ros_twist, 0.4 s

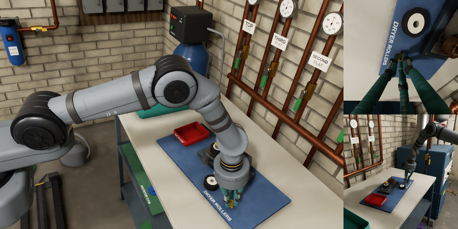R 706 -104 882, 22 0 -98, 27 96 6, 15. Base. Camera 280 -504 1602, 34 74 -58, 92 -38 7

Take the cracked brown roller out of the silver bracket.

twist: {linear: {x: 0.000, y: -0.001, z: -0.001}, angular: {x: 0.00, y: 0.00, z: 0.00}}
gripper: {position: 0.027}
cmd_vel: {linear: {x: 0.000, y: 0.000}, angular: {z: 0.000}}
